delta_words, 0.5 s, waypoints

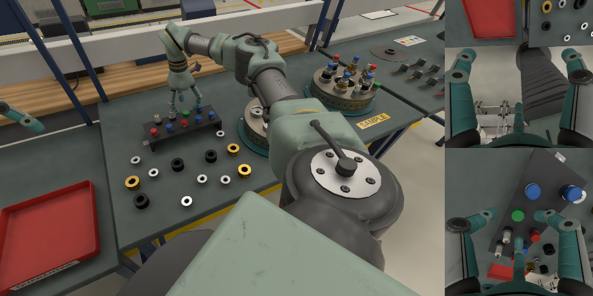R -139 496 644, 0 100 0, 39 -1 -92, 65, tips 0 -48 147, 32 18 147, -32 18 147. L -340 227 177, 0 100 0, 60 0 80, 142, tips 0 82 147, 71 -41 147, -71 -41 147. Base. Head -53 49. Camera 590, 0 75 66, 100 0 0

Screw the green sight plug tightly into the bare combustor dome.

R down 9 away 1 tipaway 0 close 46t500527495i473485490m527485490 L right 0 B500500500
